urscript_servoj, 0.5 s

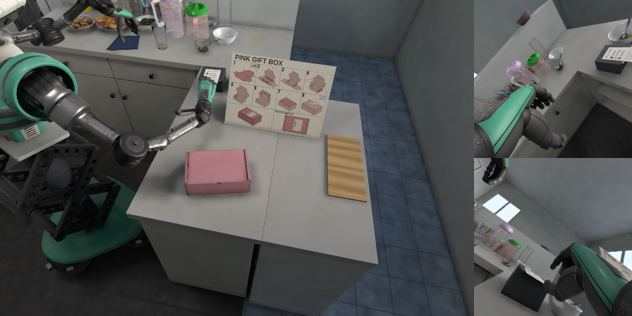R joints 20 54 -21 75 7 38 49, 618 -358 905, 80 43 -42, 37 20 91, 13, tips 15 27 123, 15 67 124, 7 43 73, -10 40 65, -22 39 59. L joints 79 14 -52 99 35 -109 58, 539 1 1058, 1 1 -100, -100 -5 -1, 71, tips 15 -4 124, 21 -90 125, 4 -89 126, -13 -89 122, -28 -92 108. Torso joints 235. Base. Camera -199 -1072 1672, 54 35 -76, 57 -82 2
servoj([0.3551, 0.9351, -0.3646, 1.3122, 0.1193, 0.6549, 0.8538]) # right
rq_move(220) # right
set_thumb([0.015, 0.027, 0.123]) # right
set_index([0.015, 0.067, 0.124]) # right
set_middle([0.007, 0.043, 0.073]) # right
set_ring([-0.010, 0.040, 0.065]) # right
set_little([-0.022, 0.039, 0.059]) # right
servoj([1.3786, 0.2399, -0.9163, 1.7197, 0.6116, -1.9059, 1.0190]) # left
rq_move(68) # left
set_thumb([0.015, -0.004, 0.124]) # left
set_index([0.021, -0.090, 0.125]) # left
set_middle([0.004, -0.089, 0.126]) # left
set_ring([-0.013, -0.089, 0.122]) # left
set_little([-0.028, -0.092, 0.108]) # left
set_torso([0.235])
set_base([0.000, 0.000, 0.0000])

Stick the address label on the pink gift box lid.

servoj([0.5776, 0.7693, -0.4995, 1.0601, 0.0250, 0.7029, 0.8529]) # right
rq_move(234) # right
set_thumb([0.015, 0.029, 0.123]) # right
set_index([0.015, 0.064, 0.124]) # right
set_middle([0.006, 0.044, 0.074]) # right
set_ring([-0.010, 0.040, 0.066]) # right
set_little([-0.021, 0.039, 0.059]) # right
servoj([1.3786, 0.2397, -0.9161, 1.7184, 0.6119, -1.9052, 1.0185]) # left
set_base([0.000, 0.000, -0.0001])
